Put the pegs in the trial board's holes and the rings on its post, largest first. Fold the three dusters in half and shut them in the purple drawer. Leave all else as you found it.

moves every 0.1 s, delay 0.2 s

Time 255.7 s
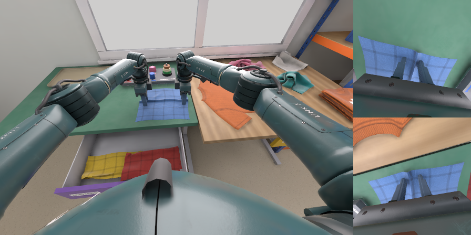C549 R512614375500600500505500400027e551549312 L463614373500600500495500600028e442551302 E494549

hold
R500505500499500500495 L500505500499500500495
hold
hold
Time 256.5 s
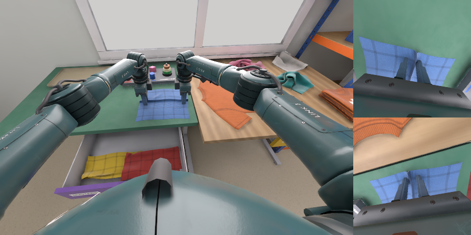C549 R512614375500600500505500400019e551549313 L463614373500600500495500600019e442551302 E494549

hold
R501504500499500500495 L499505500499500500495
R501505500
hold
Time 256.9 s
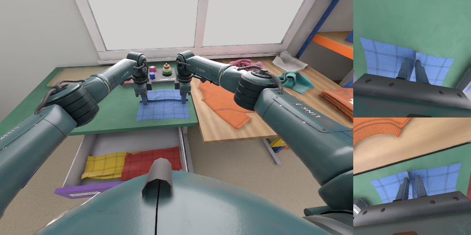C549 R512614375500600500505500400014e551549313 L463614373500600500495500600014e441551302 E494549

hold
R500505500500500500494 L500505500500500500494
hold
hold
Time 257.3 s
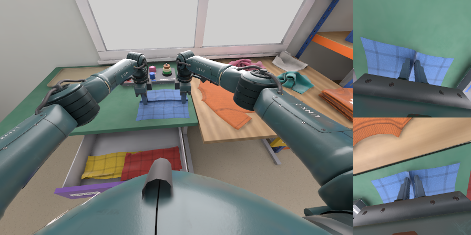C549 R512614375500600500505500400009e551549313 L463614373500600500495500600009e442551302 E494549

hold
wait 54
R500506499499500500497 L500505498499500500497
hold
hold
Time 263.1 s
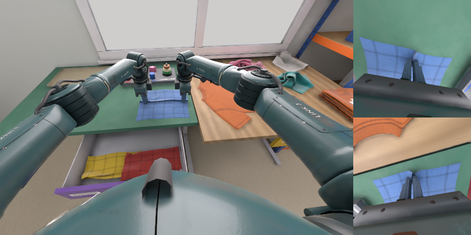C549 R512614375500600500505500400006e551549312 L463614373500600501495499600006e441551302 E494549

hold
R500505497499500500497
L499505498498500500497
L499505498499500500504
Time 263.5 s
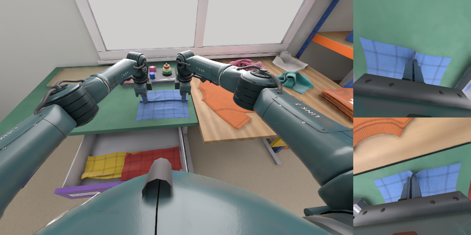C549 R512614376500600500505500400002e551549312 L463614373500600501495499600002e441551301 E494549

R501506498498500500504 L500505498499500500500
hold
hold
hold
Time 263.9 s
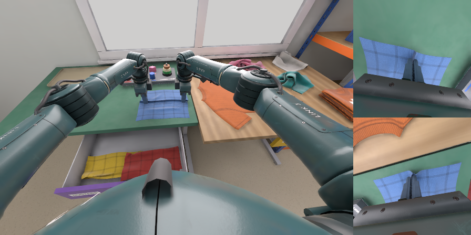C549 R512614376500600500505500400002e551549312 L464614373500600500495500600002e441551301 E494549

hold
R500505498 L499504498
R500504498
R500503498 L499502498
R501500498 L500499498
R501496498 L500495499
R501492499 L500491499
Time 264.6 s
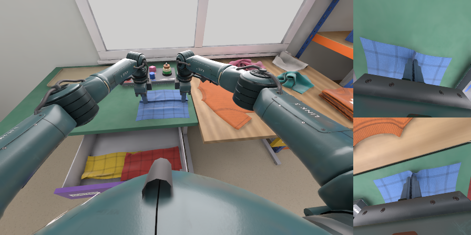C549 R512614375500600500505500400002e550549312 L463614373500600500495500600002e441551301 E494549

R500487500 L500487499
R500483499 L500484499
R501480499 L500480499
R501478498 L500477498
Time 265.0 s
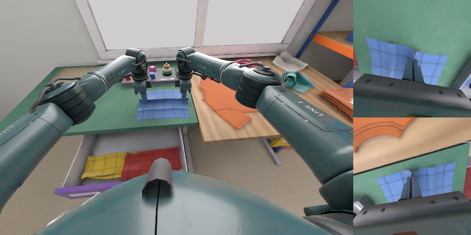C549 R512610375500600499505499400002e552547312 L463610372500600499495501600002e440550301 E494549

R500476498 L500476498
R500475498 L499475498
R500474498 L500474498
R500474497 L500475497
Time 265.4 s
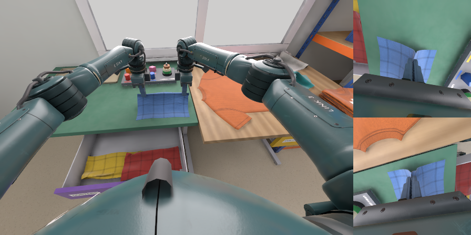C549 R512601374500600499505499400002e555543313 L464601372500600499495501600002e436546302 E494549

R500475496 L499475496
R499477495 L499476495
R497479493 L497479493500499500500
R494483490 L494484489
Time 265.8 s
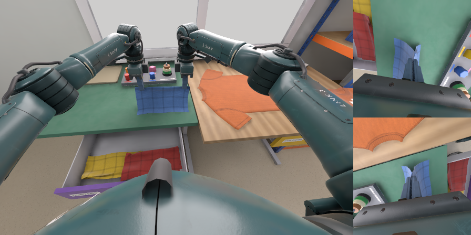C549 R512590373500600499505499400002e557538314 L463590370500600499495501600002e433542302 E494549

R491488485500499500500 L491489485
R488492482 L488493480
R486496479 L486497477499499500500
R484498476 L484499475
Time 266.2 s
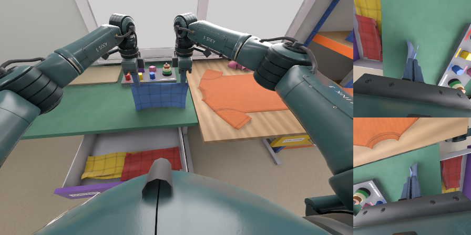C549 R509584368500600499506499400002e559535314 L461583365500600500494500600002e426540301 E494549

R483500475500499500500 L483499474
R483500475 L484500474500499500500e468502485
R483500475500499500500 L483501473e469498485
R483500475 L484500474
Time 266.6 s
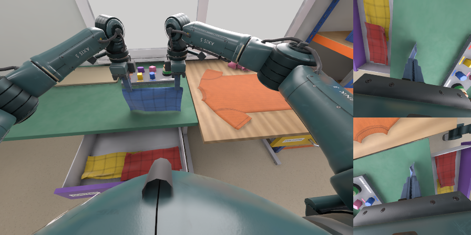C549 R502583358500600499506499400002e562535314 L454583355500600499494501600002e413543296 E494549

R483500475499499500500 L483500473499499500500
R483500475499499500500 L483500474e474500481
R483500475500499500500 L483500474e474493481
R483500475500499500500 L484501474500499500500
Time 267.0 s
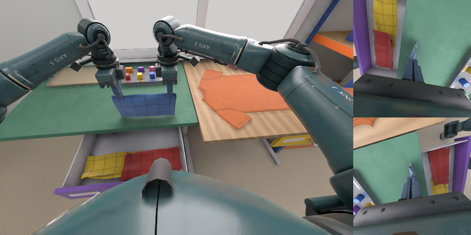C549 R495583348500600499507499400002e561535314 L447582344500600499492501600002e400543289 E494549

R482501476 L483501475
R481500478500499500500 L482500476
R480503480 L480502479499499500500
R479504483 L479504482
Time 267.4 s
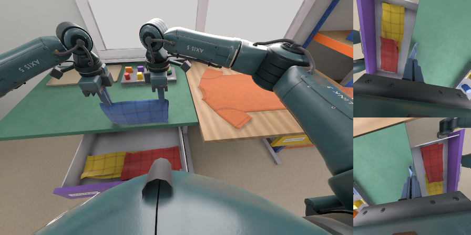C549 R488582338500600499509499400002e558535314 L440582333500600500491500600002e390541281 E494549

R477505486 L477505486
R475506489 L475506489
R474507491 L474507491
R473507492500499501500 L474508491
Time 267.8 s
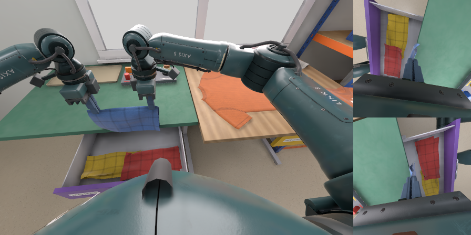C549 R479584331500600499509499400002e552536313 L430583327500600499490501599002e382542272 E494549

R473507492 L474507492
R474507492 L474507492
R476507493 L476507493
R479506494 L479506494
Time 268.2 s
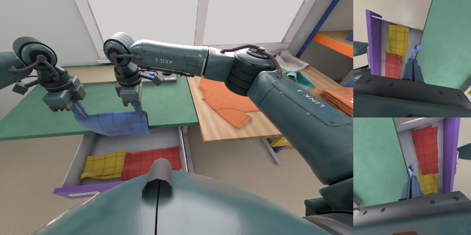C549 R467587328500600499510499401002e542537312 L420586323500600499490501600002e377542264 E494549

R484505495 L484504495
R488504497 L488503496
R492502498 L493502498
R496501499 L496501499
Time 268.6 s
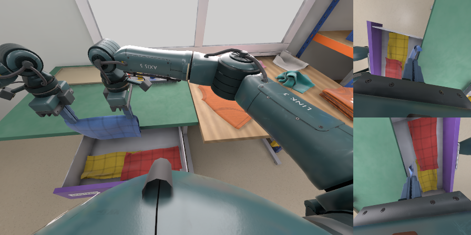C549 R459589325500600499510499401002e533537310 L412589321500600499490501599002e373542257 E494549

L498500500
L499500500
hold
hold
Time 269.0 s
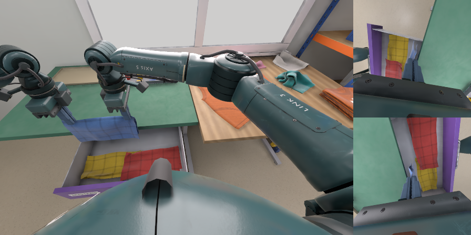C549 R458589325500600499510499401002e531538309 L410589320500600499490501600002e373542255 E494549

hold
hold
hold
hold
